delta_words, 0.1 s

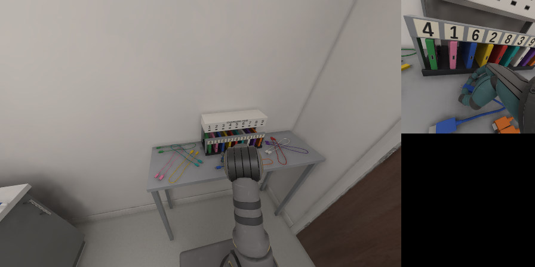R 137 629 590, -51 83 23, 41 0 91, 3, tips 16 28 91, 16 49 92, 5 38 52. Base. Camera 1504, 0 59 81, 100 0 0

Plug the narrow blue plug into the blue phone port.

R down 7 close 3t501507497i501492496m500500500 B500500500
